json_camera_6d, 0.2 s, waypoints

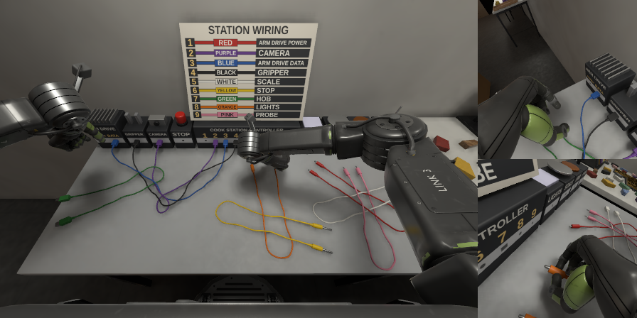R 123 9 696, -4 37 93, 99 -12 9, 0, tips 18 35 105, 19 57 107, 7 44 70, -9 40 62, -20 39 56. L -413 -58 535, 4 30 95, 100 6 -6, 16, tips 15 -25 124, 15 -69 125, 7 -44 74, -10 -40 65, -21 -39 59. Base. Head 0 51. Camera 1411, 0 -62 -78
{"right": {"position": [0.123, 0.009, 0.696], "rotation": [-0.144, -0.923, 0.357, 0.989, -0.118, 0.093], "gripper": 0.000, "thumb": [0.018, 0.035, 0.105], "index": [0.019, 0.057, 0.107], "middle": [0.007, 0.044, 0.070], "ring": [-0.009, 0.040, 0.062], "little": [-0.020, 0.039, 0.056]}, "left": {"position": [-0.413, -0.058, 0.535], "rotation": [0.071, -0.952, 0.298, 0.997, 0.056, -0.058], "gripper": 0.016, "thumb": [0.015, -0.025, 0.124], "index": [0.015, -0.069, 0.125], "middle": [0.007, -0.044, 0.074], "ring": [-0.010, -0.040, 0.065], "little": [-0.021, -0.039, 0.059]}, "base": [0.000, 0.000, 0.000], "head": [0.001, 0.897]}

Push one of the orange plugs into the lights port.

{"right": {"position": [0.162, -0.006, 0.673], "rotation": [-0.103, -0.920, 0.377, 0.994, -0.083, 0.067], "gripper": 0.000, "thumb": [0.020, 0.049, 0.097], "index": [0.022, 0.042, 0.099], "middle": [0.007, 0.044, 0.067], "ring": [-0.009, 0.040, 0.059], "little": [-0.020, 0.039, 0.054]}, "left": {"position": [-0.413, -0.058, 0.535], "rotation": [0.071, -0.952, 0.298, 0.997, 0.056, -0.058], "gripper": 0.016, "thumb": [0.015, -0.025, 0.124], "index": [0.015, -0.069, 0.125], "middle": [0.007, -0.044, 0.073], "ring": [-0.010, -0.040, 0.065], "little": [-0.021, -0.039, 0.059]}, "base": [0.000, 0.000, 0.000], "head": [0.002, 0.897]}
